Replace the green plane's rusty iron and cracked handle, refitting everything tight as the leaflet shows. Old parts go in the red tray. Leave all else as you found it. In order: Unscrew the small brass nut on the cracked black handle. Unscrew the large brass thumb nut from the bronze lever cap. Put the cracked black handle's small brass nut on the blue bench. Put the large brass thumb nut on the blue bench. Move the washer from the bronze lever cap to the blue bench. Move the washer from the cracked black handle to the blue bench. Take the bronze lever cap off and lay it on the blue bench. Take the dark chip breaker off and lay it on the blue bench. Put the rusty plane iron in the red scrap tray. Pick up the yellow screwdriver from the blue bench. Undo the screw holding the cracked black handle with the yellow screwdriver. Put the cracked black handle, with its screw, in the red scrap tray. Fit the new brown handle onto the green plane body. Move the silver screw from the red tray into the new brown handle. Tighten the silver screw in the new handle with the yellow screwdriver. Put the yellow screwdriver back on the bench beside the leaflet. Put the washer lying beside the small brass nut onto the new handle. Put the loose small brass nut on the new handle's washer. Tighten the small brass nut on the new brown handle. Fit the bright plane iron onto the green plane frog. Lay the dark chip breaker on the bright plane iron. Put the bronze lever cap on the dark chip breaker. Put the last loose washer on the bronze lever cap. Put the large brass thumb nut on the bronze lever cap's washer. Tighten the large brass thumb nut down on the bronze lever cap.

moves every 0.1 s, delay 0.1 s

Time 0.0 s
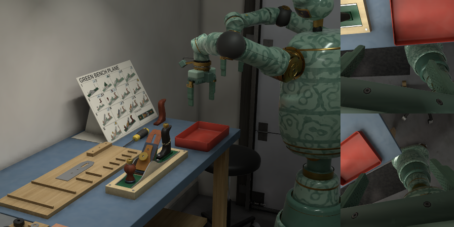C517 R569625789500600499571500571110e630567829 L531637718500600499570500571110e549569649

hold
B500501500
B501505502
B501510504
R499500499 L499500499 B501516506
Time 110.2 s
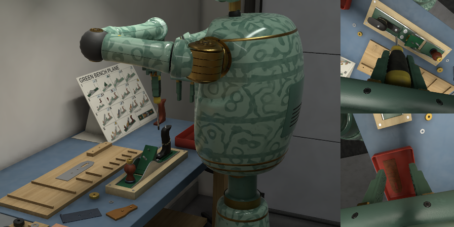C517 R516636721500600500411500546042e573575771 L489617673502600503474503403029e458561606

L505523506499553503500
L505527506500552502500e505558508
L505529505500549501500
L505527504500542501500
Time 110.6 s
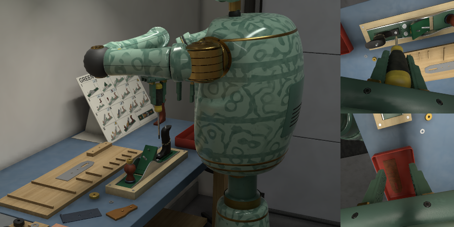C517 R516636721500600500411500546042e573575771 L490626675500600500415500448029e459576611

L504520503501531501500
L504511503501519501500
L504504502501508500500
hold
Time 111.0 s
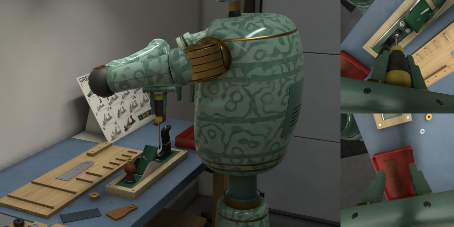C517 R516636721500600500411500546042e573575771 L490635676499600500400499492029e461589611

L503498501
L503498501500500501500
hold
hold
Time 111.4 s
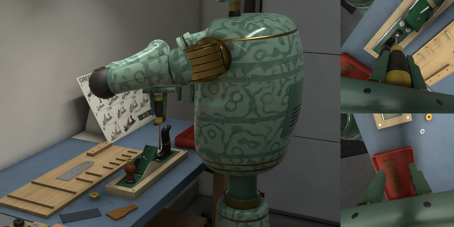C517 R516636721500600500411500546042e573575771 L490636676500600500400500494029e461589611

hold
hold
L504498502
hold
hold
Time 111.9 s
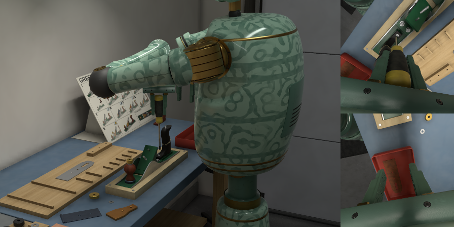C517 R516636721500600500411500546042e573575771 L491636676499600500400499494029e461589611

L503498501
hold
L503499501
L502503502
L500508503
L500511503
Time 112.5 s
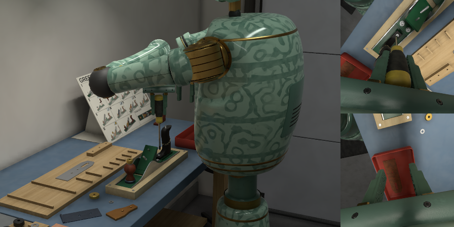C517 R516636721500600500411500546042e573575771 L490636676499600500400499494029e461589611

L501510502501500500500
L502509501
L503508501501499501500
L503505501500481501500e504512501
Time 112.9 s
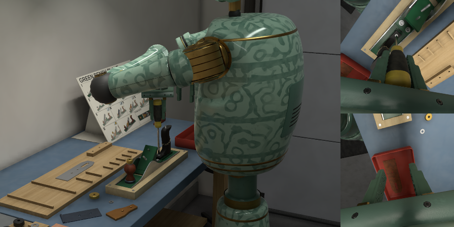C517 R516636721500600500411500546042e573575771 L489641677500600500400500494029e462594610

L502503500500458500500
L502503500500444500500
L502503500500440500500
L503503500499439500500
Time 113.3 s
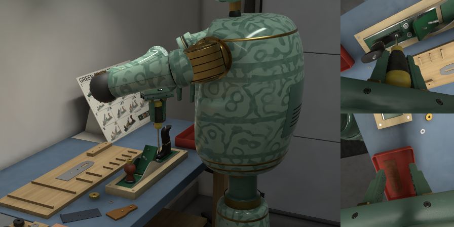C517 R516636720499600500411500546042e573575771 L489641676500600500414500449029e461591610

L503503500499440500500e499496501
L504502500499440500500
L504502500500440500500
L505502500500440500500
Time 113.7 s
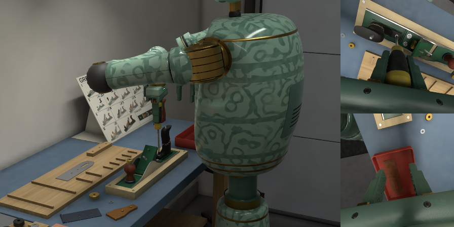C517 R516636720500600500411500546042e573575771 L489641676500600500483500401029e459584610

L505502500499440500500e500495502
L505502501499439500500e501496504
L505502501499439500500e501495504
L505502501500440500500e501494504
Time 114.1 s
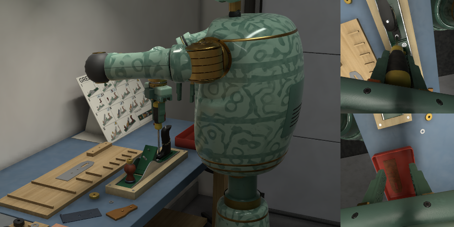C517 R516636721500600500411500546042e573575771 L490641676500600500563500423029e459577611

L505502501500440500500e501496503
L505502502500440499500
L504502503499439499500
L504502503500440500500
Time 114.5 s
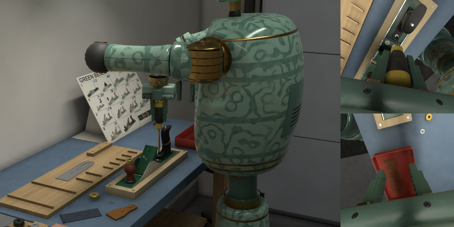C517 R516636720500600500411500546042e573575771 L490641676499600500600501497029e459569613

L504502502500440500500
L504502502500440500500
L504503503500440500500e502499505
L503503503500440500500e502500505
